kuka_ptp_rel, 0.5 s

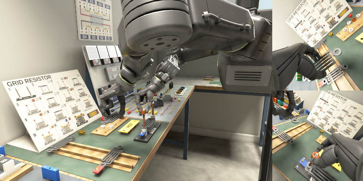R joints 75 29 -99 127 29 -71 107, 403 45 123, -5 34 -94, 99 16 1, 8, tips 13 24 104, 13 51 106, 5 38 53, -9 35 47, -18 35 43. L joints 108 66 -124 136 43 -64 83, 443 221 158, 0 1 -100, -100 1 0, 34, tips 13 -15 105, 20 -62 105, 5 -62 105, -9 -36 47, -17 -32 45. Torso joints 739. Base. Camera 133 766 378, 38 -90 -22, -92 -38 -2

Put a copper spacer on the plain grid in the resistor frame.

R: PTP_REL {A1 -5.00, A2 -0.68, A3 -3.32, A4 -4.77, A5 -7.03, A6 3.88, A7 1.06}
R: GRIP(0.0)
L: PTP_REL {A1 -0.02, A2 0.01, A3 -0.01, A4 0.01, A5 -0.05, A6 0.00, A7 0.02}
L: GRIP(19.6)
